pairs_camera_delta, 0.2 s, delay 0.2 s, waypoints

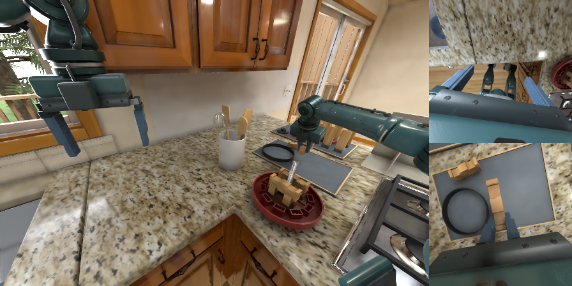R 390 22 622, 30 70 65, 60 39 -70, 21. L -200 1 276, 0 88 48, 95 -15 28, 110. Base. Camera 434, 0 -88 -48

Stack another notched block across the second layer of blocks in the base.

R: position x=-50 y=+0 z=-40 rotation rx=+0.3 ry=-1.1 rz=-0.4 grip=-10 | L: position x=+0 y=+0 z=+0 | base forward=+0 left=+0 turn_left=+0.0
